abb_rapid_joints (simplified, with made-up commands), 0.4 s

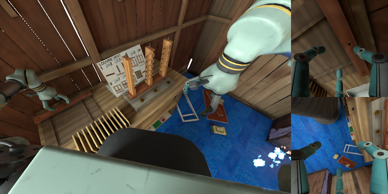R joints 98 39 -67 132 -120 135 -134, 346 -159 371, 5 0 -100, 100 0 5, 104, tips 0 -60 146, 52 30 146, -52 30 147. L joints 33 77 -41 67 -125 95 7, 373 668 102, 0 -1 -100, 63 78 0, 83, tips 0 49 146, 43 -25 147, -43 -25 146. Torso joints 401. Base. Camera 98 14 668, 60 10 -79, 16 -99 0
T_ROB_R: MoveAbsJ [98.0,39.1,-67.1,131.6,-119.8,135.4,-134.4], v10, fine, tool0;
T_ROB_R: g_MoveTo 103.9;
T_ROB_R: Set_thumb [0.0,-60.3,146.4];
T_ROB_R: Set_index [51.7,29.8,146.4];
T_ROB_R: Set_middle [-51.9,30.0,146.8];
T_ROB_L: MoveAbsJ [33.5,77.2,-41.0,66.7,-125.4,94.9,7.5], v10, fine, tool0;
T_ROB_L: g_MoveTo 82.9;
T_ROB_L: Set_thumb [0.0,49.3,146.5];
T_ROB_L: Set_index [43.0,-25.0,146.8];
T_ROB_L: Set_middle [-42.6,-24.7,146.4];
Set_torso [401.1];
Set_base [0.0,0.0,0.0];

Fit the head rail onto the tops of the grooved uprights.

T_ROB_R: MoveAbsJ [98.0,39.1,-66.9,131.8,-119.7,135.5,-134.2], v10, fine, tool0;
T_ROB_R: g_MoveTo 104.1;
T_ROB_R: Set_thumb [0.0,-60.7,146.4];
T_ROB_R: Set_index [52.2,30.0,146.5];
T_ROB_R: Set_middle [-52.1,30.3,146.9];
T_ROB_L: MoveAbsJ [40.8,70.4,-42.9,53.0,-130.8,96.6,-1.3], v150, fine, tool0;
T_ROB_L: g_MoveTo 83.2;
T_ROB_L: Set_thumb [0.0,49.6,146.5];
T_ROB_L: Set_index [42.4,-25.2,147.0];
T_ROB_L: Set_middle [-42.3,-25.1,146.8];
Set_base [0.1,0.0,0.0];
